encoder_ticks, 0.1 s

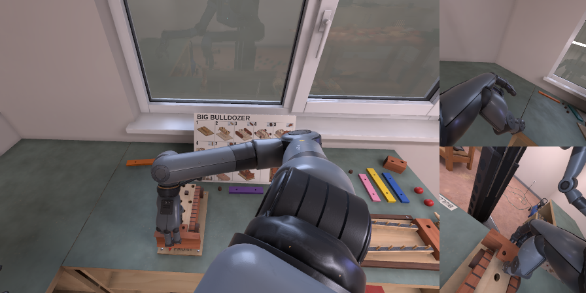R joints 6 67 -28 120 94 -80 -84, 364 -254 107, 2 -5 -100, -49 87 -5, 38, tips 17 19 123, 26 73 124, 6 73 124, -14 42 57. L joints 24 14 0 70 83 -60 -11, 642 97 135, -12 -88 -46, -97 21 -15, 35, tips 17 -11 123, 27 -81 125, 6 -44 75, -13 -41 67. Torso joints 765. Base. Head -58 42. Camera 95 -71 727, 39 -63 -67, -85 -53 0
2120,2814,1735,3411,3121,1141,1088,38,17,19,123,26,73,124,6,73,124,-14,42,57,2318,2203,2049,2839,2998,1369,1921,35,17,-11,123,27,-81,125,6,-44,75,-13,-41,67,765,0,0,2048,1389,2525

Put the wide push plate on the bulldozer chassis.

2120,2807,1726,3403,3112,1145,1082,23,20,45,117,25,60,121,6,60,120,-13,42,57,2318,2203,2049,2840,2998,1369,1921,35,17,-10,123,26,-80,125,6,-43,75,-13,-41,67,765,0,0,2048,1389,2525
